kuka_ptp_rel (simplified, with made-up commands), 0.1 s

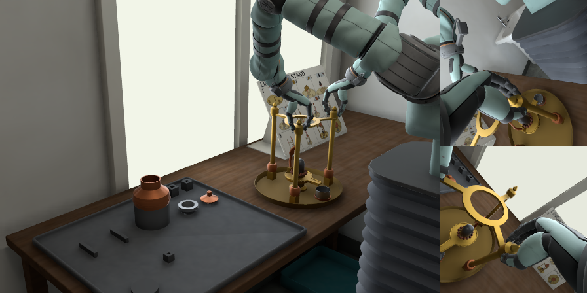R joints 121 45 -126 133 62 -64 145, 394 -95 247, 0 1 -100, 100 8 0, 19, tips 13 23 104, 20 54 105, 5 56 105. L joints 118 45 -133 102 -16 49 57, 393 89 247, 0 0 -100, 50 87 0, 20, tips 13 -23 104, 20 -55 105, 6 -56 105. Torso joints 328. Base. Camera -377 1195 698, 65 -67 -36, -72 -70 0

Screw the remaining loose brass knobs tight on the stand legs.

R: PTP_REL {A1 -0.02, A2 -0.28, A3 0.14, A4 -0.08, A5 0.71, A6 -0.75, A7 0.98}
R: GRIP(20.5)
R: SET_thumb({thumb_x -0.5, thumb_y -2.2, thumb_z 0.6})
R: SET_index({index_x 0.1, index_y 1.0, index_z 0.5})
R: SET_middle({middle_x -0.1, middle_y 1.5, middle_z 0.5})
L: PTP_REL {A1 -0.75, A2 0.28, A3 1.13, A4 -0.31, A5 -1.86, A6 0.82, A7 0.38}
L: GRIP(20.9)
L: SET_thumb({thumb_x 0.0, thumb_y 2.1, thumb_z 0.0})
L: SET_index({index_x 0.0, index_y -1.8, index_z 0.1})
L: SET_middle({middle_x 0.0, middle_y -1.5, middle_z 0.0})
